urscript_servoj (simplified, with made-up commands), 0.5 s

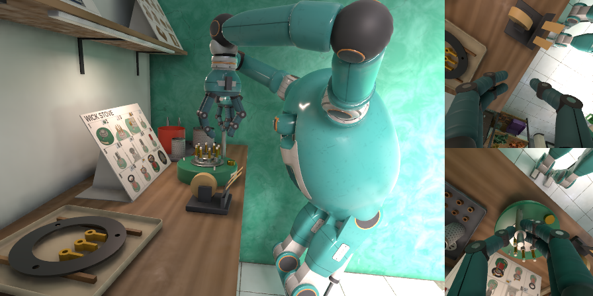R joints 125 74 -89 131 109 -79 -41, 358 -157 189, 0 0 -100, -52 86 0, 6, tips 0 -13 145, 12 10 146, -12 11 146. L joints 127 93 -88 119 -66 92 -112, 402 287 257, 1 0 -100, -96 -27 -1, 35, tips 0 27 145, 12 -25 146, -12 -25 147. Torso joints 433. Base. Camera 452 980 386, -8 -97 -24, -100 7 4
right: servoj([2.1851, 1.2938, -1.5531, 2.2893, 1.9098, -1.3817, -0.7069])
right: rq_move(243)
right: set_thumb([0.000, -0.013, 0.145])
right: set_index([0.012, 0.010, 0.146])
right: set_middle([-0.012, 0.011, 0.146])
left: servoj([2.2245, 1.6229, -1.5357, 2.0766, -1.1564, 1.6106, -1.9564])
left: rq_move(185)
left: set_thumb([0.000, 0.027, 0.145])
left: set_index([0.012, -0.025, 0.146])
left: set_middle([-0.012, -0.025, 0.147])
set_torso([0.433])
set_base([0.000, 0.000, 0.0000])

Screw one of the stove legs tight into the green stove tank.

right: servoj([2.2572, 1.2889, -1.6464, 2.2892, 1.9255, -1.3308, 0.3241])
right: rq_move(255)
right: set_thumb([0.000, 0.009, 0.133])
right: set_index([0.012, -0.007, 0.138])
right: set_middle([-0.012, -0.008, 0.137])
left: servoj([2.2207, 1.6218, -1.5379, 2.0748, -1.1579, 1.6078, -1.9585])
left: rq_move(184)
left: set_thumb([0.000, 0.026, 0.145])
left: set_middle([-0.012, -0.026, 0.147])
set_base([0.000, 0.000, 0.0001])
